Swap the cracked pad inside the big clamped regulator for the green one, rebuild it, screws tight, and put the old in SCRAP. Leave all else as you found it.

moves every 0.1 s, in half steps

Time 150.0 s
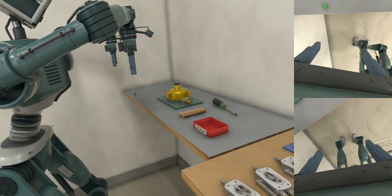C517 R485529460500600501512501401110e476484385 L448531565500600500512500401110e374480569

R500500500500500500460
R500492496500504500460
R499480486500508500460
R498474460500520500461
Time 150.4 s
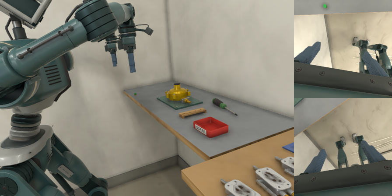C517 R485527458500600501509501400091e475483384 L448531565500600500512500401110e374480569

R497476426500534500500
R497482403500540500500
R496492393500540500500
R494504392500536500500
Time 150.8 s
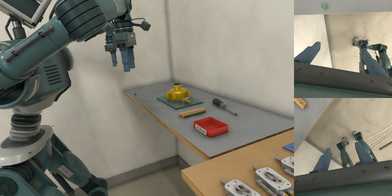C517 R485524437500600501479501402061e472482366 L448531565500600500512500401110e374480569

R496510393497534501500e466508401
R496518393497534501500e459510404
R497524396499536502500
R497530403500536500500
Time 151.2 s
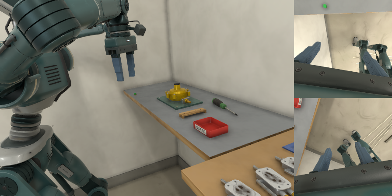C517 R484528414500600501453501411061e464486345 L448531565500600500512500401110e374480569

R497538415500536500500
R498538441499530502500
R498532468497518501500
R500520488
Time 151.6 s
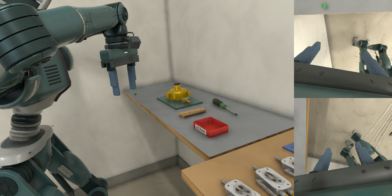C517 R483535402500600500438500421061e457492333 L448531565500600500512500401110e374480569

R501508498
R500502500500500500500
hold
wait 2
L502504501498498499500
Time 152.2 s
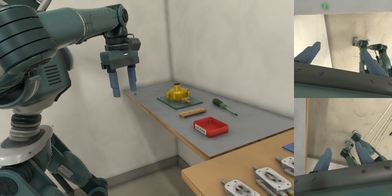C517 R483536402500600500438500421061e457492333 L448531565500600500513500401110e374480569

L504510500497496498500
L506516501494492499500e501524510
L509522501490490497500e504536514
L513530498488488497500e504544516
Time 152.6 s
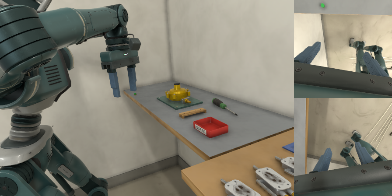C517 R483536402500600500438500421061e457492333 L450535565502600494519494402110e374485571

L516536496485486498500e510550518
L519542491483484497500e518556517
R500500500 L526546483482482499500e520560517
L535550476481482500500e528568516
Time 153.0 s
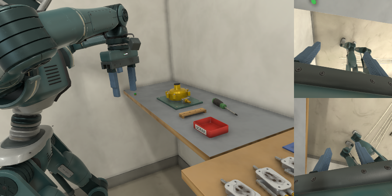C517 R483536402500600500438500421061e457492333 L455544562504598482531481407110e377497574

L540556468478484501500e539572513
L546556458478484501500
L553556445479486504500e555578505
L560554433480488507500e564576498
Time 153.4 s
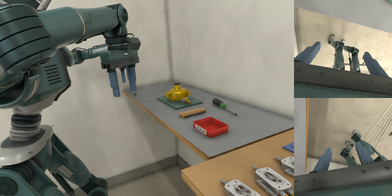C517 R483536402500600500438500421061e457492333 L464555554505595469540469414110e387513576

L568550424483486509500e578568490
L571546419486480512500e585564483
L574540414485472517500e590556474
L575536412488466523500e597546466
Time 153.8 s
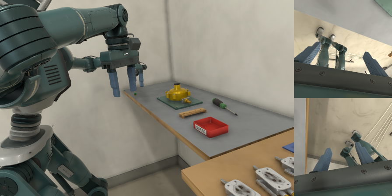C517 R483536402500600500438500421061e457492333 L479565537502591458556464425110e405527573

L578530407494462526500e602536458
L576524403499462530500e602526449
L570516397504462528500e602514442
L567510395510462527500e599504435
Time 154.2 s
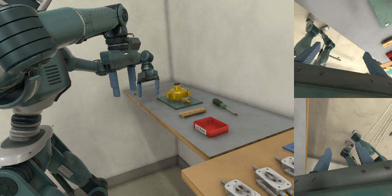C517 R483536402500600500438500421061e457492333 L498571513493590457583481447110e428533562

L559504396514464524500e592494431
L554498397518466520500e585484427
L549494401520468517500e581476422
L543488407522468513500e569472422
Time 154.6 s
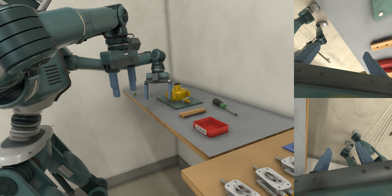C517 R483536402500600500438500421061e457492333 L509570491489594468595501469110e448530545

L537486413524468507500e561466424
L531484421526470504500e551466426
L527482430523472500500e541468431
L523480437523472497500e534466434
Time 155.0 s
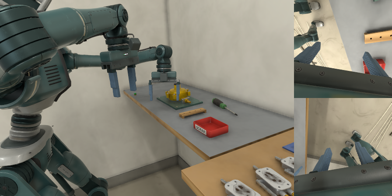C517 R483536402500600500438500421061e457492333 L516567474492598484599507492110e459523529

L520480447521474496500e526466441
L516482454517478494500e519472448
L513484461516482493500e515474455
L511486469512486495500e512478460
